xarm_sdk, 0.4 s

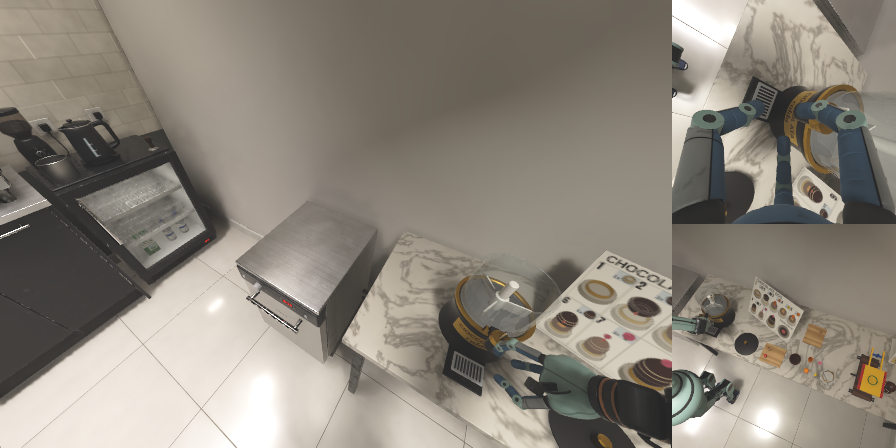R 366 14 188, 29 51 -81, 95 -8 29, 46, tips 0 -34 146, 23 12 145, -30 17 147. Base. Camera 43 253 744, 63 38 -68, 52 -86 0
arm.set_servo_cartesian([365.7, 14.2, 188.3, 160.3, -30.9, 95.4])
arm.set_gripper_position(277)
arm.move_thumb(0.0, -33.6, 146.5)
arm.move_index(23.3, 11.6, 144.8)
arm.move_middle(-29.6, 16.7, 146.5)
base.move(0.0, 0.0, 0.0)

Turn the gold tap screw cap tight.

arm.set_servo_cartesian([398.7, 38.9, 187.4, 160.6, -30.7, 95.4])
arm.set_gripper_position(323)
arm.move_thumb(0.0, -34.3, 146.3)
arm.move_index(32.4, 17.5, 146.8)
arm.move_middle(-29.4, 16.8, 146.6)
base.move(0.1, 0.1, 0.0)
